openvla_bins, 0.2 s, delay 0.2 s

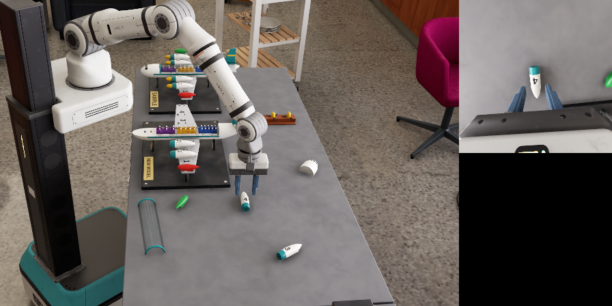R 49 112 1684, -6 83 56, -99 0 -10, 40. Base. Camera 1073, 5 -83 -55

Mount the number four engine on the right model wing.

128 128 128 128 128 128 92 128 128 128
